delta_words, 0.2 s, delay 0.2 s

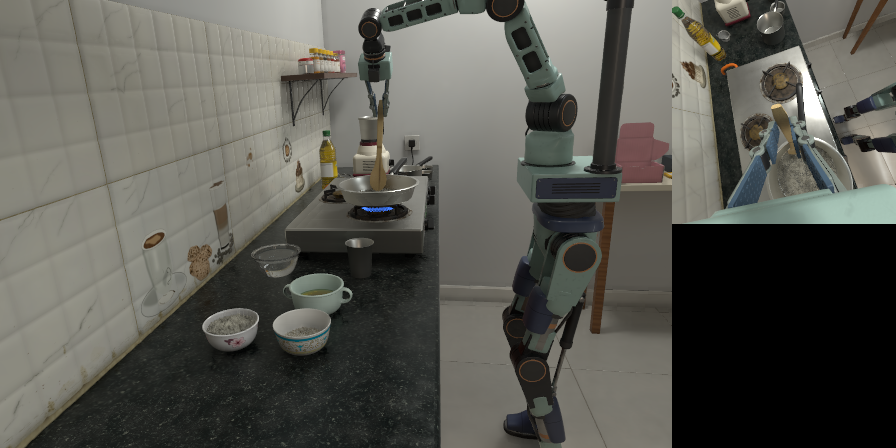R 136 101 1553, 10 87 49, 97 2 -24, 20. Base. Camera 501, -2 29 96, 100 6 0

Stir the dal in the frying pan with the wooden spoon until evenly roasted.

R left 46 down 10 near 18 tipnear 4 ccw 5 tipleft 8 close 20 B500500500
